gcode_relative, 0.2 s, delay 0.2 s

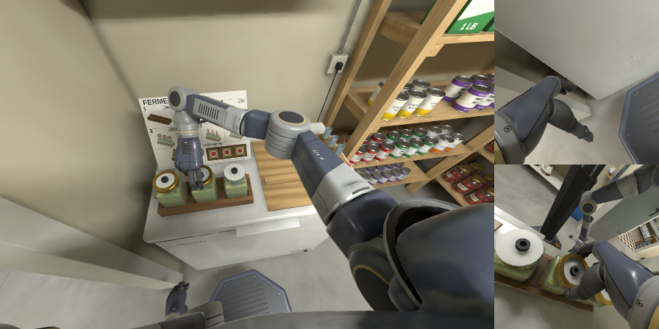R 466 53 1006, 0 2 -100, -98 18 0, 73, tips 14 3 124, 23 92 126, 6 92 125, -10 43 56, -22 42 51. L 171 237 520, 0 0 -100, -100 1 0, 96, tips 15 12 123, 21 -106 124, 4 -106 125, -13 -107 122, -28 -104 102. Base. Head -14 52. Camera 106 -17 1483, 60 -15 -79, -25 -97 0

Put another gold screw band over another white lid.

T1 G91 G1 X-0.1 Y-0.5 Z0.0 A0.0 B-0.5 C-22.8 S58.4
